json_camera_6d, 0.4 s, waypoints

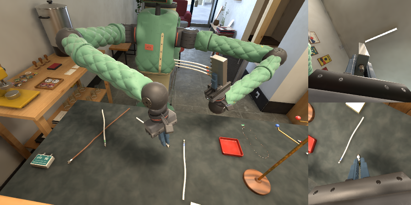R 43 152 568, 20 83 52, -83 42 -37, 7. L 255 -115 584, -31 -62 -72, 81 -57 14, 22. Camera 1407, 3 -76 -65
{"right": {"position": [0.043, 0.152, 0.568], "rotation": [0.527, 0.353, -0.773, -0.827, 0.425, -0.369], "gripper": 0.007}, "left": {"position": [0.255, -0.115, 0.584], "rotation": [0.501, 0.535, -0.680, 0.807, -0.573, 0.144], "gripper": 0.022}}

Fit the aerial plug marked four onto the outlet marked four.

{"right": {"position": [0.074, 0.055, 0.572], "rotation": [0.462, 0.376, -0.803, -0.768, 0.622, -0.151], "gripper": 0.000}, "left": {"position": [0.255, -0.116, 0.583], "rotation": [0.502, 0.536, -0.679, 0.807, -0.573, 0.144], "gripper": 0.000}}
